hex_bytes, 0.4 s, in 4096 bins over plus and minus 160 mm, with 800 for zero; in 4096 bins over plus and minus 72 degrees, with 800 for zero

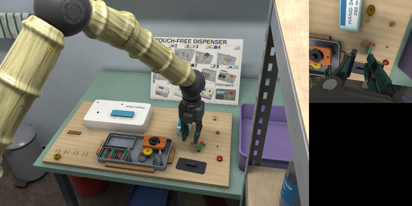R 76 762 821, -2 100 1, 93 2 -37, 30. Base. Camera 866, -5 59 80, 100 8 0

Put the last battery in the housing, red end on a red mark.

88493096F7FA802809BB1800800800
